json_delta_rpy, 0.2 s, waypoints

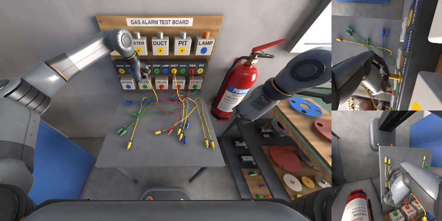R 404 -308 956, 63 -29 -72, -44 63 -64, 7, tips 17 30 107, 25 63 109, 6 44 75, -13 40 67. L 671 97 941, 56 -62 -55, 43 -35 83, 0, tips 15 -37 108, 24 -51 109, 6 -44 67, -13 -42 59. Base. Head 0 50. Camera 125 0 1281, 65 0 -76, 0 -100 0

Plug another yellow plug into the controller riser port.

{"right": {"position": {"x": 1.9, "y": -0.1, "z": -1.5}, "rotation": {"roll": 0.5, "pitch": 0.2, "yaw": 0.7}, "thumb": {"thumb_x": 0.0, "thumb_y": -0.6, "thumb_z": 0.2}, "index": {"index_x": 0.1, "index_y": -0.1, "index_z": 0.0}, "middle": {"middle_x": 0.0, "middle_y": 0.3, "middle_z": -0.7}, "ring": {"ring_x": 0.0, "ring_y": 0.0, "ring_z": 0.1}}, "left": {"position": {"x": 8.2, "y": -2.1, "z": 0.5}, "rotation": {"roll": -0.1, "pitch": -0.5, "yaw": 0.1}, "thumb": {"thumb_x": 4.0, "thumb_y": -12.5, "thumb_z": -6.5}, "index": {"index_x": -1.0, "index_y": 13.0, "index_z": -8.0}, "middle": {"middle_x": 0.0, "middle_y": 0.0, "middle_z": -0.8}, "ring": {"ring_x": 0.1, "ring_y": -0.1, "ring_z": -0.7}}, "base": {"forward": 0.2, "left": 0.0, "turn_left": 0.0}}
